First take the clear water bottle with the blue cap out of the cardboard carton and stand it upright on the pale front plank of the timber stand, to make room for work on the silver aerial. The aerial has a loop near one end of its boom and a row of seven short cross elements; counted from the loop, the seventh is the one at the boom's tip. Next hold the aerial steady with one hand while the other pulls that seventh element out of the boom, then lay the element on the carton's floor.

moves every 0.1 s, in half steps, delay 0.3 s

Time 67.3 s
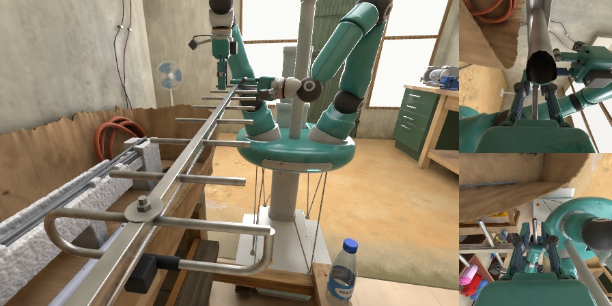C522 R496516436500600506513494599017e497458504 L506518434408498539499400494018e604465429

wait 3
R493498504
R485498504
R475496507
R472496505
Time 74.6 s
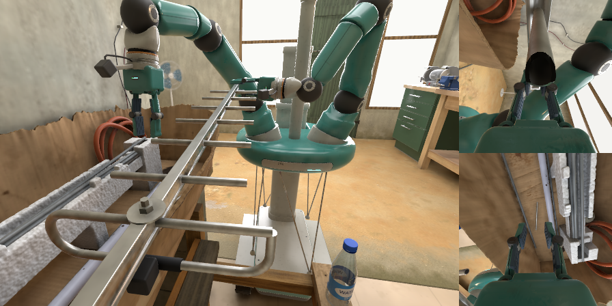C522 R455532366496599484406502533034e485478442 L506518434408498539499400494018e604465429

R619458481479486508500
R619478481483488507500
R609488482485490506500
R583492486488492503500
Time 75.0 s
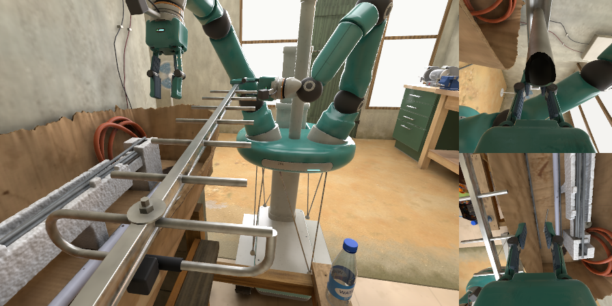C522 R471512363494595469402501522034e492468450 L506518434408498539499400494018e604465429

R556494491492494500500
R526496497
R508498500
R500498500500500500500
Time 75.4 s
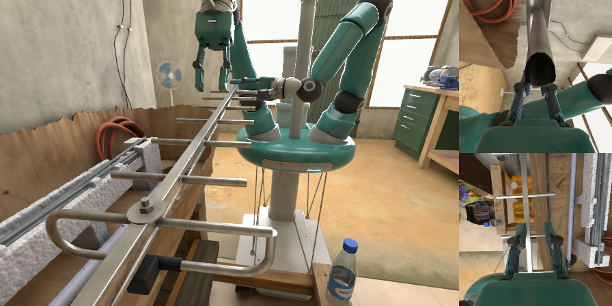C522 R494509359492590458401498515034e499462455 L506518434408498539499400494018e604465429

hold
R500498500
R498512494
R496526486
R495538481
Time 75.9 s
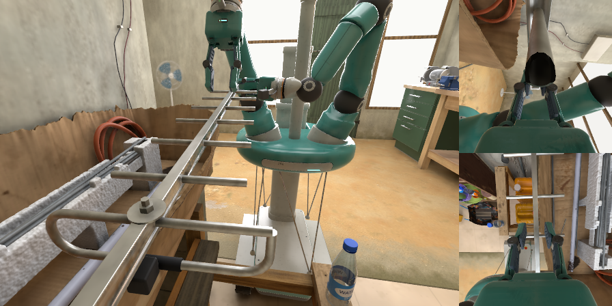C522 R497509358493590456401499513034e500462456 L506518434408498539499400494018e604465429

R494542479
R494540479500500500497
R497536480
R498532484
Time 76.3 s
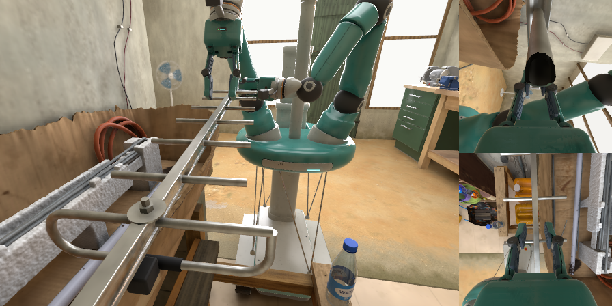C522 R497515356493590456401499513034e500463453 L506518434408498539499400494018e604465429

R499526488
R498512494
R500502500
hold
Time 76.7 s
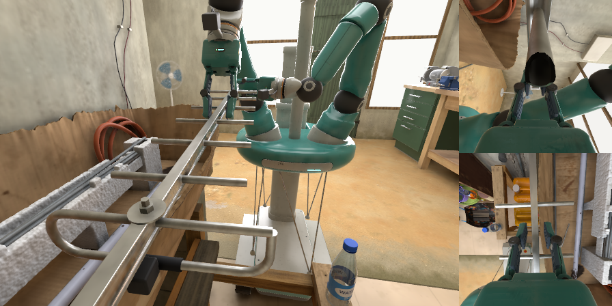C522 R496523351493590457401499513032e499466448 L506518434408498539499400494018e604465429

R501496502500500500468
hold
hold
hold
hold
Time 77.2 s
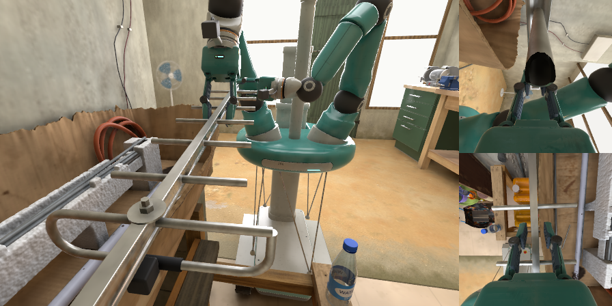C522 R496525350493590456401499513031e499466447 L506518434408498539499400494018e604465429

hold
hold
hold
L501498502498500501527
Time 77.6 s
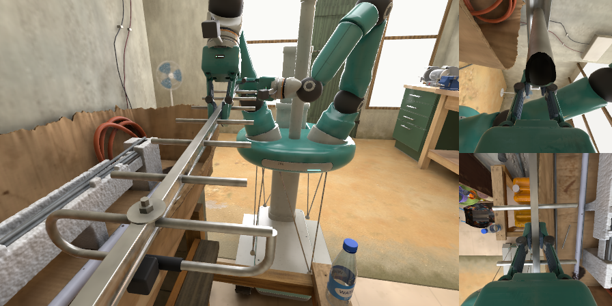C522 R496525350493590456401499513011e499466447 L506518434408498539499400494018e604465429

hold
hold
hold
hold
hold
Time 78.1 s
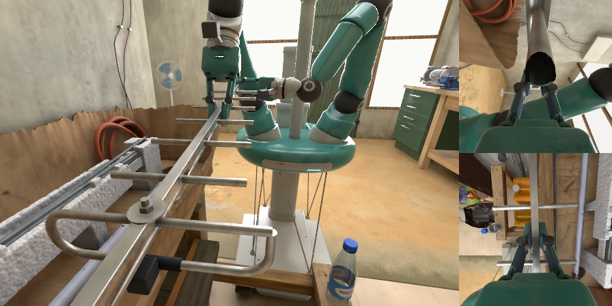C522 R496525350493590456401499513011e499466447 L506518434408498539500400495022e604465429

L510498497
L528498488
R496486501 L552498478
R486466504 L575498470
